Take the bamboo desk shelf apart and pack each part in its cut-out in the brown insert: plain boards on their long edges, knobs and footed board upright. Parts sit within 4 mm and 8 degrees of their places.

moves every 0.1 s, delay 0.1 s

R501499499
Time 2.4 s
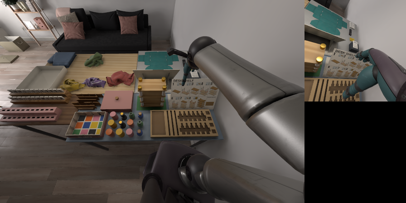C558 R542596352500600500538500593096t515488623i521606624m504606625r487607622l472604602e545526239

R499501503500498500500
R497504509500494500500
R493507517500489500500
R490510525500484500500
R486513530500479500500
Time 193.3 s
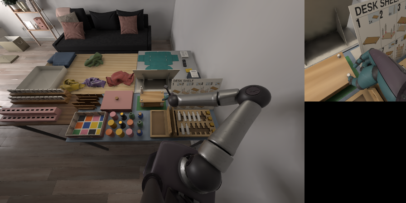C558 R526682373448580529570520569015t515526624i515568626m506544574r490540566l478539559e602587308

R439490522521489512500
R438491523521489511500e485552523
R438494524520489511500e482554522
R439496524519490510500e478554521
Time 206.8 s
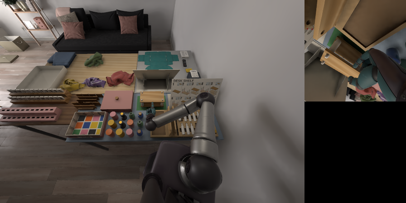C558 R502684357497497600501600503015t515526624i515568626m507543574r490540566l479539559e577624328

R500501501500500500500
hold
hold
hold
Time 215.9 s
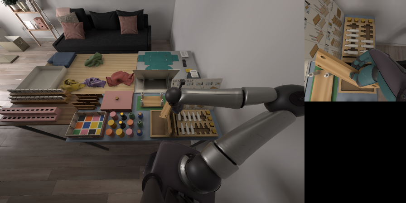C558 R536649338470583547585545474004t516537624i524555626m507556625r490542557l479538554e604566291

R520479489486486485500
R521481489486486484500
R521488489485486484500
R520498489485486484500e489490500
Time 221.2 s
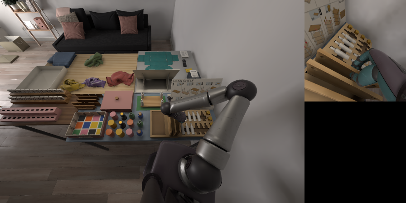C558 R553690329502600503600498499005t515536624i523556626m508556625r490543557l479538554e592585315

Rt500496500i500505500m500505500
Rm500504500
Ri500502500m500502500
hold
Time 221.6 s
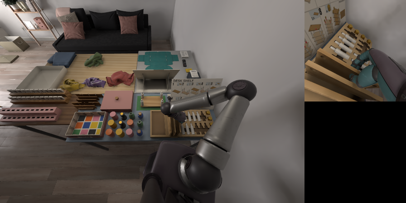C558 R553690329502600503600498499014t515532624i524560626m507561625r490543557l479538554e592585315

R500496499t500501500i500501500r500499501l500500501
R500486499m499500500r500500502l500500502
R497476501502501500500r500498506
R488470507508503499500l501500502
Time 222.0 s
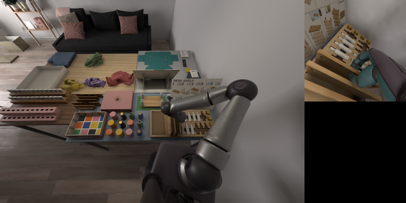C558 R553688329502600503600498499014t515532624i524562626m507561625r490542558l479538555e593584314

R479470513514505498500r500500504l501500502
R470475519520507497500r500501503e470492513
R466482523523508496500r500500502e463500520
R464488525524509496500r500499503l500501501e458506523
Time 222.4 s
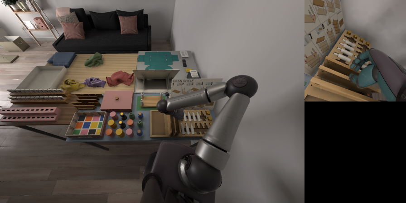C558 R546679334505598518600497493014t515533624i524562626m506561625r490541564l479538558e588579314

R463493525524509496500r500499501e451506523
R463496525524509496500r500499501e442500520
R463498525525508496500l500501501e439501518
R464499527525508496500i500499500e437502514
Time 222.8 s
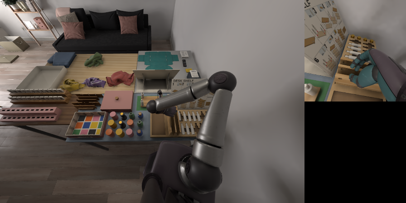C558 R536677342511591539598495483014t515533624i524562626m506561625r490540565l479539559e573580321

R465502529524508497500l500500501e436505511
R467505532524508497500e441511510
R472508533521507497500
R481512531517506498500
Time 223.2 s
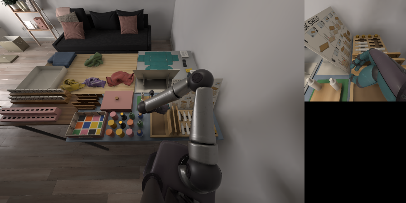C558 R524677354520575563596498472014t515533624i524561626m506561625r490540566l478539560e553581325

R490513526511504499500
R496510517
hold
hold
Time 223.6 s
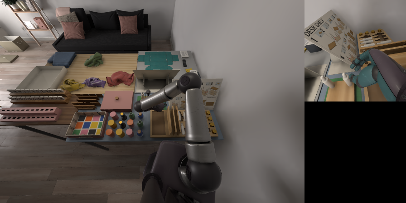C558 R521681362524567570595500468014t515533624i524561626m506561625r490540566l478539560e544588328

hold
hold
hold
Rt500499501i500501500
Rt499493502i499509502m499495496
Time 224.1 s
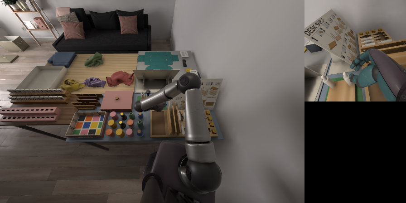C558 R521681363524567570595500468014t515533624i524561626m506561625r490540566l478539560e544588328

Rt499479503i498525503m499484482
Rt500465500i496536500m499483465
Rt501463497i493534496m499487461
Rt501474496i494522495m501497469
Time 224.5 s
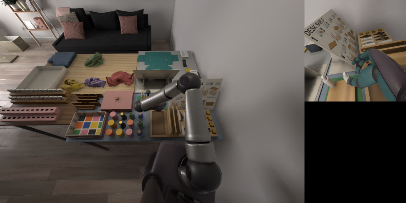C558 R521681363524567570595500468036t514514627i523584629m505547607r490540566l478539560e544588328

Rm501499486
Ri498503499m501500495
Rm500500497
hold
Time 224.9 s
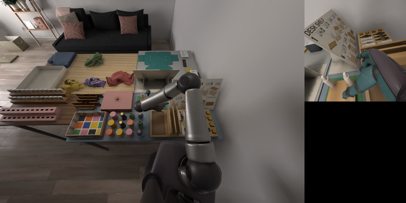C558 R521681363524567570595500468071t515488623i516605624m506542577r490540566l478539560e544588328

Rm500501498
R501502499t499513502i499493502
R502509502t499517502i499489502
R503519505t500515501i500487501
R504531510t500510500i500488500
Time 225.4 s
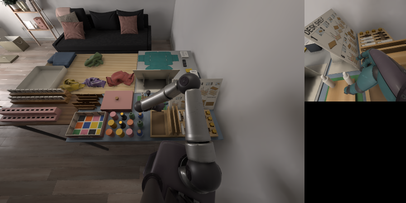C558 R521683363524567570595500468054t515501625i515597626m506544575r490540566l478539560e544589328

R505539512t500509499i500490499
R506541515t500513500i500489500
R507538516t500512500i500488500
R507530516t500501500i500498500
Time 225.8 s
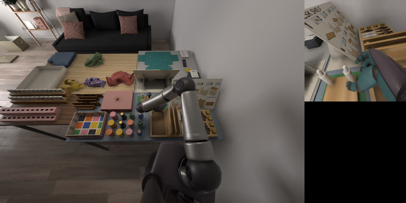C558 R522695368524567570595500467034t515514625i515583625m506544575r490540566l478539560e542597330

R506520514t501511498i501487498m500500498r500501499l501500499
R504511509500500500500t500502500i500495500m500500499r500501500l501500500
Rm501500500
Rt500508499i500492499m501500500l500500499
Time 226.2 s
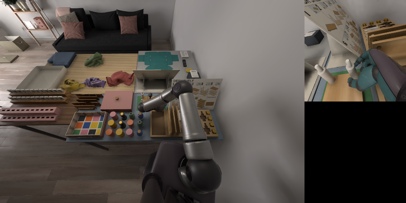C558 R524701372524567570595500468021t515522624i516572625m506544573r490540565l479539559e541603331

Rt500499500i499500500m500500501l500501500
Rt500499500i500501500l500500501
Rl500500501
Rt500504500i500496500
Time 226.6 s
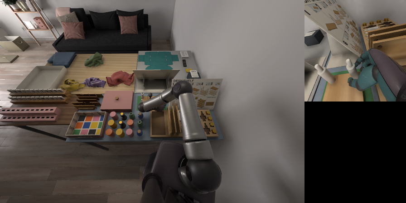C558 R524702372524567570595500467022t515521624i515572625m506543574r490541566l479539560e541604331

Ri500496500r500499500
Rt500505500
Rt500504500i500496500
Rt500504500
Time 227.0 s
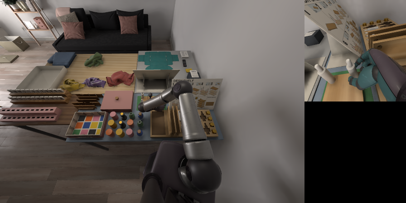C558 R524702372524567570595500467016t515526624i515569625m506543574r490540566l479539560e541604331

Rt500504500i500496500
Rt500504500i500496500
Rt500504500i500496500
Rt500503499i500497499
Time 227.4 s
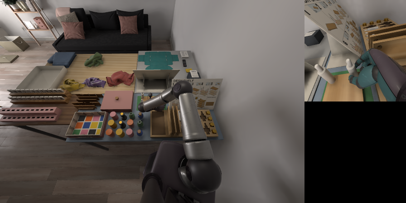C558 R524702372524567570595500467011t515529624i515566625m506543574r490540566l479539560e541604331

Rt501508498i501492498m500500497r500501498l500500498
Rt501513496i502487496r500500497l501500497
Rt501513496m500500497
R501498499t501514496i502487496m500500497r500500497l501501497
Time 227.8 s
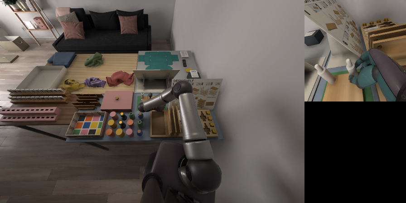C558 R524702372524567570595500467009t515530624i515564625m506544572r490540564l479539558e541604331

R501494499m500500497r500500497
R501488498m500500497l500500498
R501480498m500500497r500500497l500500498
R502471498
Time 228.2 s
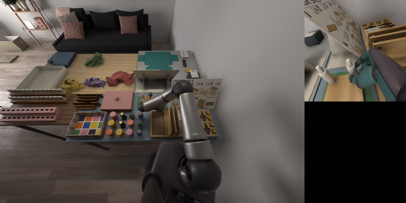C558 R524700372524567570595500468009t515530624i516564625m507544568r490540561l479540555e541603331

R504459496498499500500m500500497r500501497l500501498
R510449491494498501500
R519443484489497502500m500500497r500501498l500501498e537449485
R528443478484496504500
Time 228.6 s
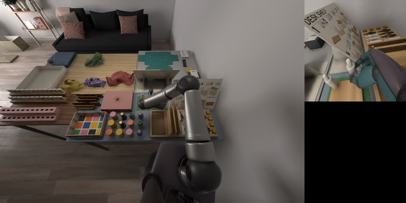C558 R526687371523570568595499469009t515530624i516564625m507544565r490541558l478541553e545593329

R535452473481496504500
R539461470478495505500m500501499r500501499l500501499
R541472469477494505500
R541480468476494505500
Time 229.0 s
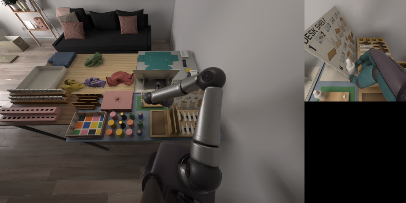C558 R536673362516583553596498474009t515530624i516564625m507544563r490542557l478542551e561576322

R542486468476494505500r499502499
R541491468476494505500
R542496469476494505500e543487471
R542501469476494505500
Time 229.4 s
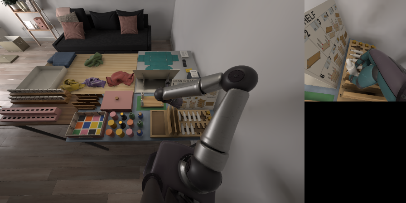C558 R549669352509595530598497481009t515530624i516564625m507545563r490543556l478542551e576566312

R542506469476495506500
R541509469476495506500
R541514468476494505500
R541518468476494505500
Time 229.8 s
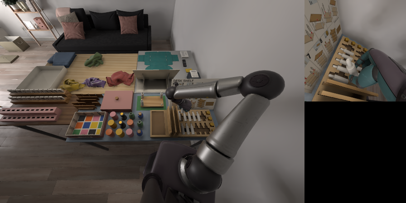C558 R562671341502600504599499488009t515530624i516564625m507545563r490543556l478542551e588564304

R542523468476494505500
R542527469476494505500
R541531469476494505500e528524495
R541534469476494505500
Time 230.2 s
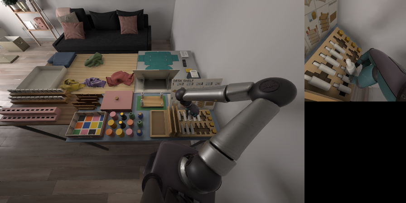C558 R575679331497597477600502495009t515530624i516564625m507545563r490543556l478542551e597567299

R541538468476494505500
R540541469476494505500
R537544471478495505500
R531544475481496504500
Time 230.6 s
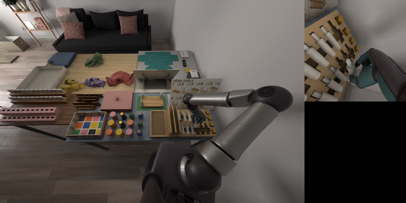C558 R587690320494587452600507500009t515530624i516564625m507545563r490543556l478542551e605577299

R522540482487497503500
R513532488
R506520494497499500500
R503510497499499500500
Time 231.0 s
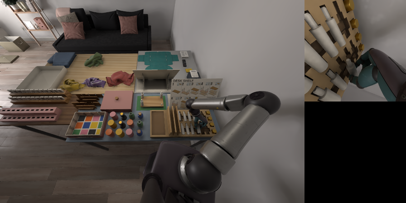C558 R594702314493579440599510502009t515530624i516564625m507545563r490543556l478542551e609588302

hold
hold
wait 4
R498500500
hold
